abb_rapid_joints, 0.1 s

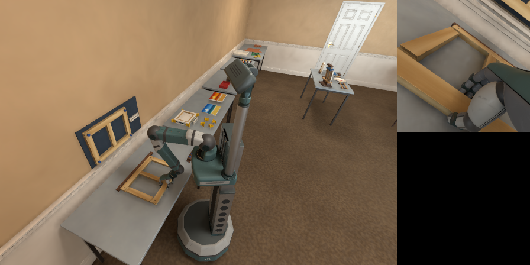R joints 13 80 132 -70 16, 368 -45 19, 8 16 -98, 90 -43 0, 36, tips 16 20 124, 22 70 126, 4 71 125. Torso joints 786. Base. Camera 206 870 1268, -8 -79 -61, -100 7 4
MoveAbsJ [12.7,79.7,131.7,-69.7,16.3], vmax, fine, tool0;
g_MoveTo 35.8;
Set_thumb [15.8,19.6,124.3];
Set_index [21.6,70.1,125.8];
Set_middle [4.1,70.7,125.0];
Set_torso [786.3];
Set_base [0.0,0.0,0.0];

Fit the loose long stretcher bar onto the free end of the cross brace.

MoveAbsJ [12.9,79.4,131.1,-68.9,16.9], vmax, fine, tool0;
g_MoveTo 20.9;
Set_thumb [17.8,52.7,113.4];
Set_index [20.4,47.2,118.5];
Set_middle [4.6,60.3,122.0];
